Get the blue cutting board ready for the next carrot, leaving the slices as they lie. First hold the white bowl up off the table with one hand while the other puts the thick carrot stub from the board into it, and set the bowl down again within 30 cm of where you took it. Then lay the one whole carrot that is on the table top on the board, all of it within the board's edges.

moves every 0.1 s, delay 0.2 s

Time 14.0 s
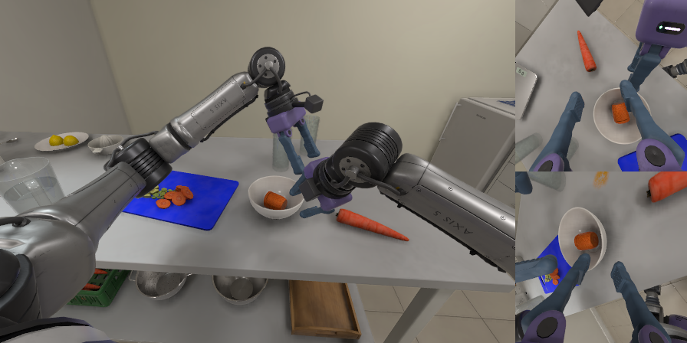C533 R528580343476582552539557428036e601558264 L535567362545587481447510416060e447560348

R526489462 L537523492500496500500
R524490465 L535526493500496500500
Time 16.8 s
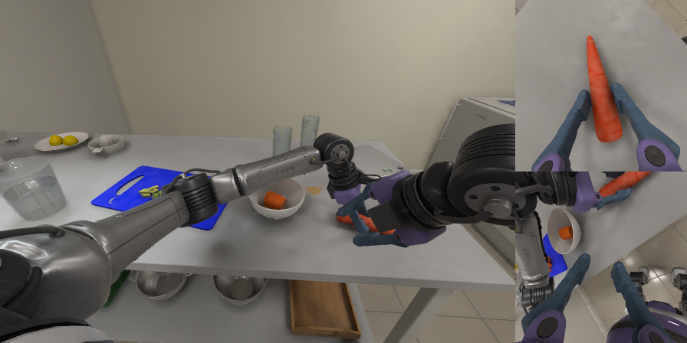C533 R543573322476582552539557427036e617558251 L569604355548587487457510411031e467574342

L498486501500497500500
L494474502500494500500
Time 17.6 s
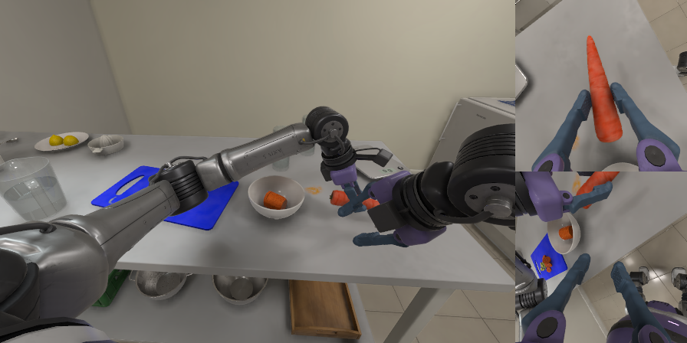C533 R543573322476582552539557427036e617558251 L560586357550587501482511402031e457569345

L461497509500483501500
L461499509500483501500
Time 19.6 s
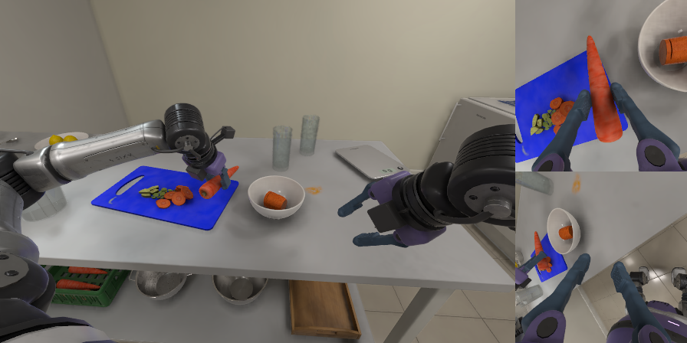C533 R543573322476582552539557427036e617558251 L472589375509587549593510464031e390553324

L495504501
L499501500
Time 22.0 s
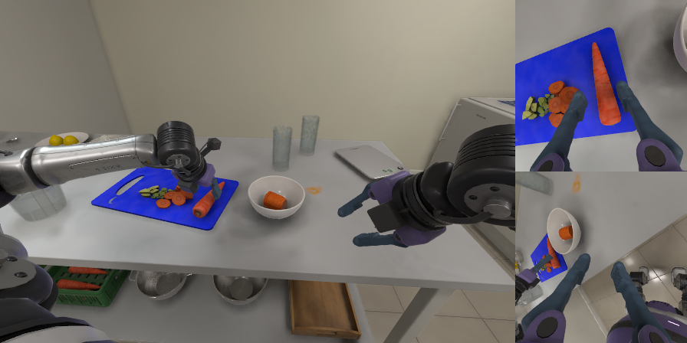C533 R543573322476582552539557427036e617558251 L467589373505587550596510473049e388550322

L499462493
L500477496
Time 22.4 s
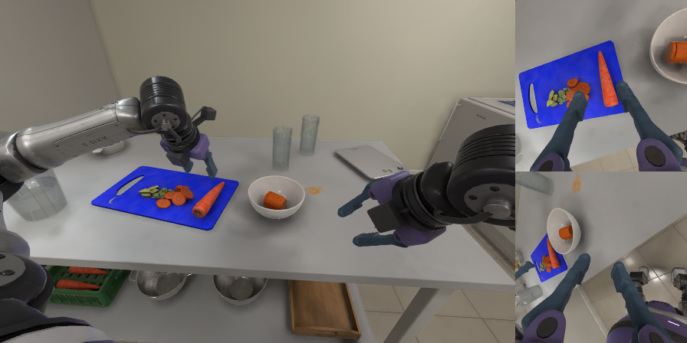C533 R543573322476582552539557427036e617558251 L467572369505587550596510473049e390550324

hold
L500500500
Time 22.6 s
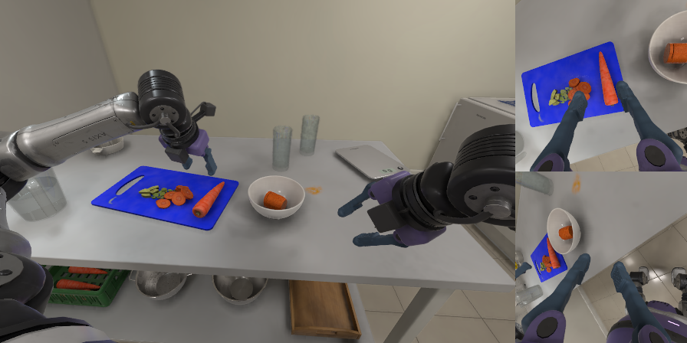C533 R543573322476582552539557427036e617558251 L467572369505587549596510473049e390550324

hold
hold
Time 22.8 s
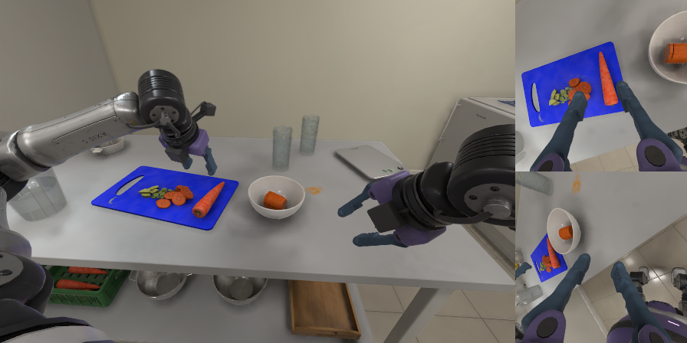C533 R543573322476582552539557427036e617558251 L467572369505587549596510473049e390550324

hold
hold
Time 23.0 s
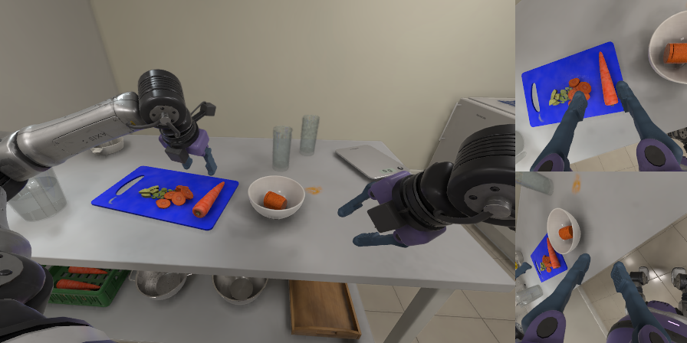C533 R543573322476582552539557427036e617558251 L467572369505587549596510473049e390550324

hold
hold
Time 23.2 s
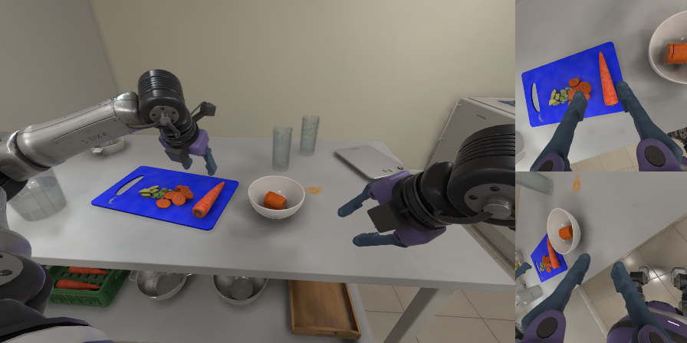C533 R543573322476582552539557427036e617558251 L467572369505587549596510473049e390550324

done
